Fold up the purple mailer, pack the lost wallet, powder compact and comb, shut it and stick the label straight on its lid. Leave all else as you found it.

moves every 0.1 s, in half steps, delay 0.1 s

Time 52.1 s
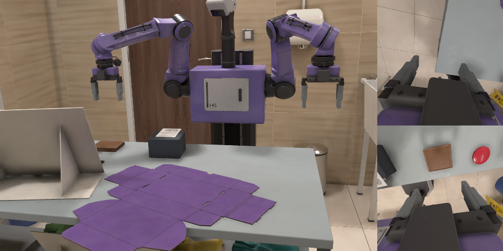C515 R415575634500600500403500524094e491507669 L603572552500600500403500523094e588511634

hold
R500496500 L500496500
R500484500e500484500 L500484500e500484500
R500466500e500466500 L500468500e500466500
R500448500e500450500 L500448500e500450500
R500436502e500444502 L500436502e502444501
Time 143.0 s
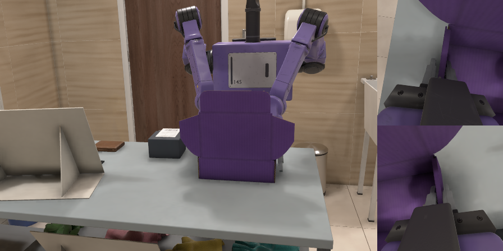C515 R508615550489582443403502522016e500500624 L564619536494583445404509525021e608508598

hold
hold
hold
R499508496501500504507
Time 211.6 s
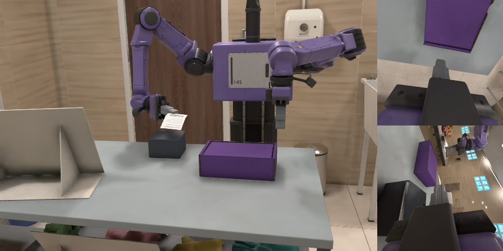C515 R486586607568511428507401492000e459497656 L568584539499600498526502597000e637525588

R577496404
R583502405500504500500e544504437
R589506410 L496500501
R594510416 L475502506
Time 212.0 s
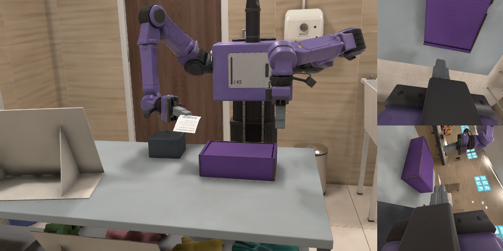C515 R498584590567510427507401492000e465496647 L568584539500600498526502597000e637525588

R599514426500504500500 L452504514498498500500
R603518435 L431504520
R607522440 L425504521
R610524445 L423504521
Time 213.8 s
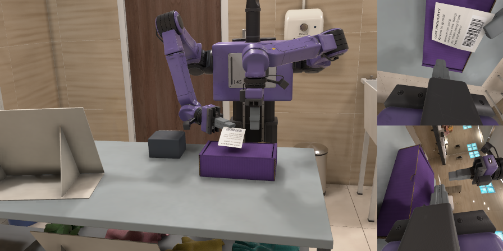C515 R534590568565511425507401492000e482504627 L549586544499600497525503597000e622525588

R500518498508502500500 L473510509
R500536498514502499500 L445522520
R500546498524502498500 L420534528
R498544499526500498500 L415540530e430528507
R498534500522500499500 L430558524
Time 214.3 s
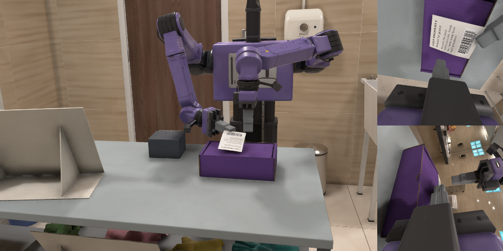C515 R534595568564515425506401485000e483506625 L542589547499600497525503597000e616526588

R500524502516500500500 L453574518
R502514501 L477574508
L490560502
L498540500
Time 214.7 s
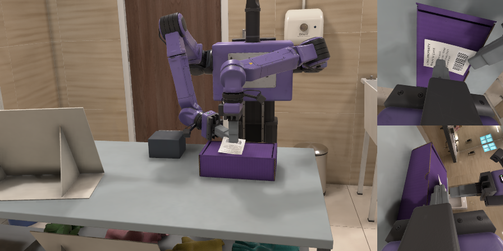C515 R534600568565523427505404474000e485506624 L532599550500600497525503597000e607532589

L500526500
L500516500
R500498502500500500510
R495494505500500500508 L502512500
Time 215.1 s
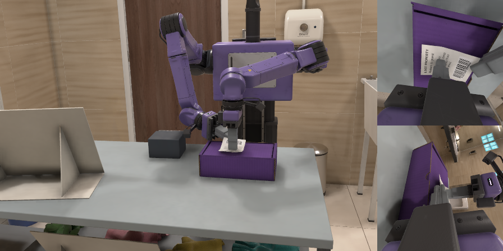C515 R534600568564524427505404474000e485506624 L532604550499600497525503597000e606534588

R489492513500498500503
R476488527
R469486534500500502500 L501504498
R471482532502500510500 L500490498
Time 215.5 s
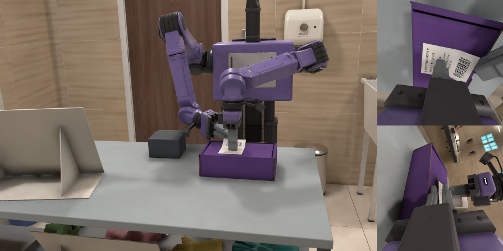C515 R532599570565524428506404474013e484504625 L532605550499600497525503597000e606534588

R481480523507498519500 L500478502500500500521
R489476513511496526500 L505478511e516488498
R493476512514496530500 L508490525500500500529
R493474512514498530500 L508512525
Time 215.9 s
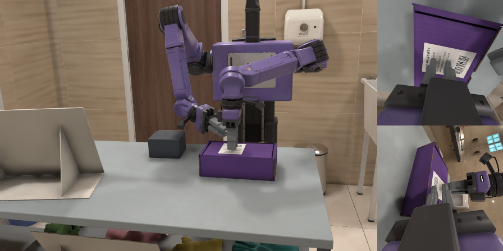C515 R528596574563531429514405471013e486497631 L532602550499600497525503597021e607533589

R493478512511498528500 L503526514
R492484508507500521500 L501524504
R495494503505500511500
L500492500
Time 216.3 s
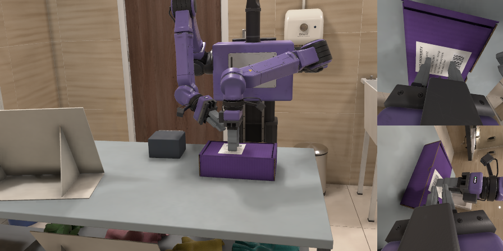C515 R527592576558545432529411465013e497487639 L533605553499600497525503597042e609534588

L504480499500500500523
R500500498 L519478495
L535488491500500500540
L533510492500500500523
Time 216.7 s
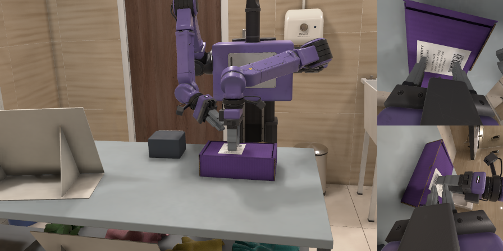C515 R527592576557547433530412464013e498486640 L533603553499600497525503597065e610532588

L521526495e519516493
L506526499
L500512500
L498492500
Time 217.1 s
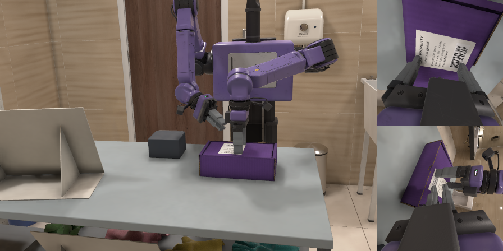C515 R527592576557547433531412464013e498486640 L538605552499600497525503597088e613533587

L492480502
L461478510
L432488517
L435510519
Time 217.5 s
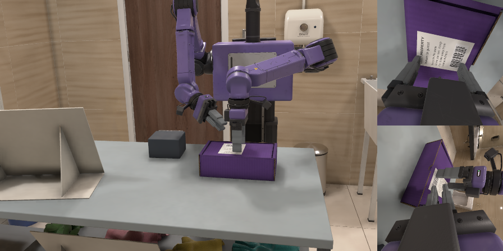C515 R527592576557547433530412464013e498486640 L536603552499600497525503597088e612532587

L460526512
L486526503
hold
hold
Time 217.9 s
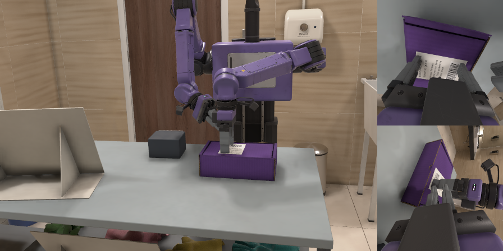C515 R526592576557547433530412464013e498486640 L528605555500600497525503597087e604534589

L502508500
hold
hold
hold
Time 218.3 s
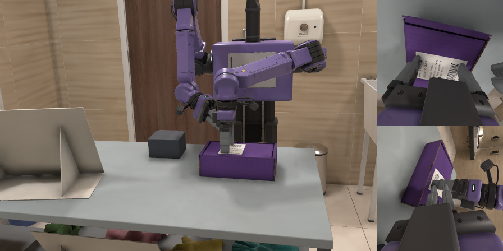C515 R527592576557547433530412464013e498486640 L528605555499600497525503597087e604534589

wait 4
L502466500496502501500e514486499
R497498497 L508426498494502501500
R479488499503500503500 L528396497490500502500
R459476502505500505500 L555398497490500502506
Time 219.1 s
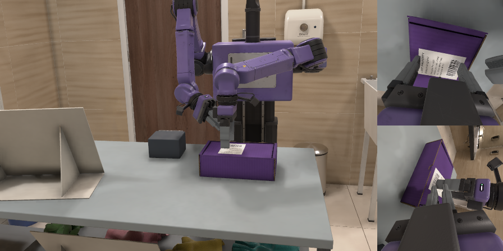C515 R526592576557547433530412464013e498486640 L528598554499600495525505597088e605532589

R443466504508500508500 L587426495490500502500e602444495
R437464505510500508540 L612456493490500502500e622462494
R436462502511500510540 L625480489490500502500e633476497
R436462502510500508540 L631490490490500502500e633484506
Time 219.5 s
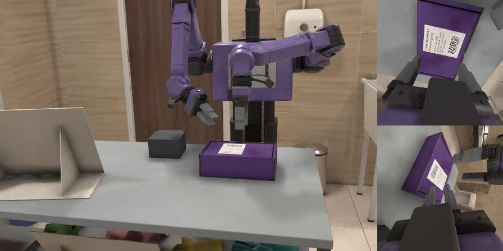C515 R517586577555552435534415460037e497482646 L542586554497599488525512596088e619522589

R436462502511500510540 L631492490492500502500e631490514
R435464504510500508532 L632492492492500502500e627496522
R435464504511500510500 L629492490492500502500e625502530
R439466503510500508500 L631494490490500501500e623508537
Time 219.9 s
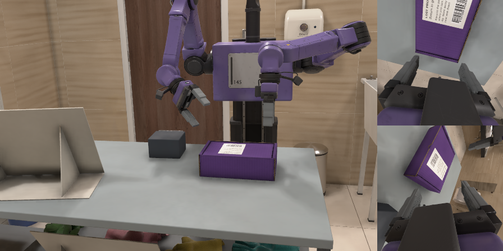C515 R506580577552559438538419455094e498479653 L564584552495598483525518595094e642520591

R457474501508500506500 L631494490490500501500e618516544
L626494491492500500500e611520548
R494496500e510500498 L589496494494500501500
hold
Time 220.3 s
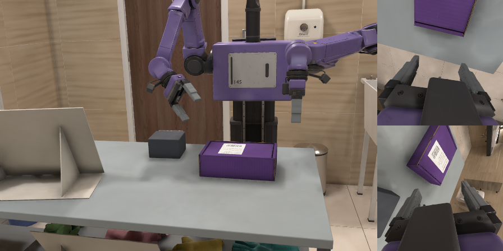C515 R500576577550563441541422452094e500477656 L585583550494597477525524594094e662522598

hold
hold
L500500500
hold
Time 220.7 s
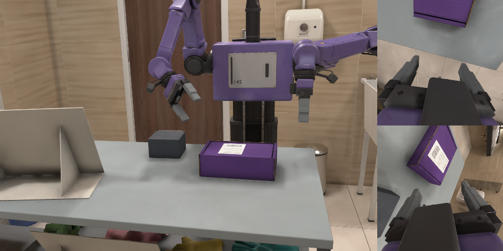C515 R499576577550563441541422452094e501477656 L589583550493597476525525594094e667523601

hold
hold
R502500501
hold
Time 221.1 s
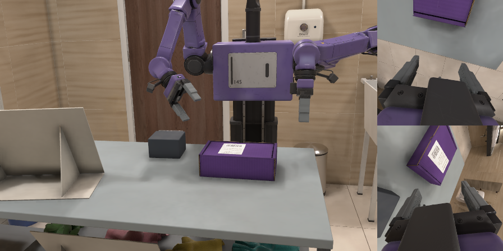C515 R500576577550563441541422452094e501477656 L589583550493597476525525594094e667523601

hold
hold
hold
hold
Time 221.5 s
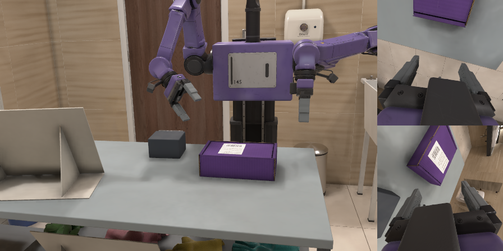C515 R500576577550563441541422452094e501477656 L589583550493597476525525594094e667523601

hold
hold
hold
hold
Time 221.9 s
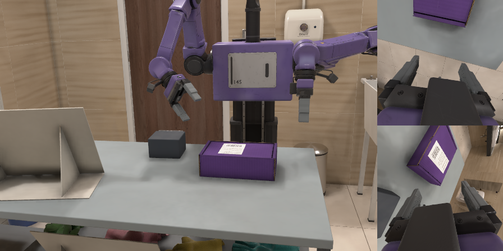C515 R500576577550563441541422452094e501477656 L589583550494597476525525594094e667523601

done
